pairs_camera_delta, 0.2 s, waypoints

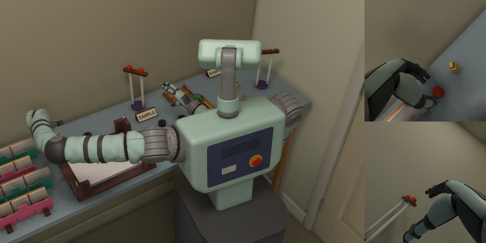R -59 -109 1721, -66 -13 74, -38 -80 -47, 81, tips 13 -10 103, 18 89 104, 3 90 105. L -580 68 1705, 0 75 66, 55 55 -63, 37, tips 13 -15 104, 20 -65 105, 5 -65 105. Base. Camera 1221, 0 -75 -66

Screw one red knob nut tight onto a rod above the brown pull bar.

R: position x=+0 y=+0 z=+0 thumb thumb_x=+0 thumb_y=+0 thumb_z=+0 index index_x=+0 index_y=+0 index_z=+0 middle middle_x=+0 middle_y=+0 middle_z=+0 | L: position x=+0 y=+0 z=+0 grip=+1 thumb thumb_x=+0 thumb_y=+0 thumb_z=+0 index index_x=+0 index_y=+0 index_z=+0 middle middle_x=+0 middle_y=+0 middle_z=+0 | base forward=+0 left=+0 turn_left=+0.0
